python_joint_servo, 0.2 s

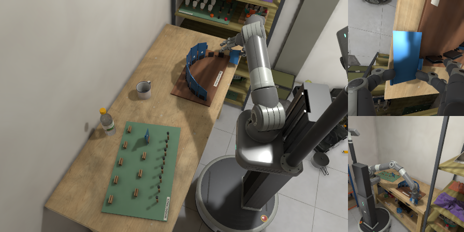R joints 72 64 -29 66 32 68 -129, 163 -718 50, 27 -8 -96, 96 -6 27, 46, tips 0 -37 159, 30 101 173, 0 33 160, -30 102 173. Torso joints 860. Base. Camera 361 697 1338, 9 -55 -83, -99 -15 0
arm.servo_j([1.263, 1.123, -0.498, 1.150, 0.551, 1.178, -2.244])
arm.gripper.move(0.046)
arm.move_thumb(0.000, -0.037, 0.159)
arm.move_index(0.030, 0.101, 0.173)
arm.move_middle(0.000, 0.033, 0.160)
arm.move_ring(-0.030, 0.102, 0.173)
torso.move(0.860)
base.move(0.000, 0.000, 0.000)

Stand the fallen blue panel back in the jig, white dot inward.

arm.servo_j([1.263, 1.127, -0.502, 1.133, 0.537, 1.198, -2.236])
arm.gripper.move(0.031)
arm.move_thumb(0.000, -0.034, 0.157)
arm.move_index(0.030, 0.102, 0.173)
arm.move_middle(0.000, 0.028, 0.158)
arm.move_ring(-0.030, 0.103, 0.173)
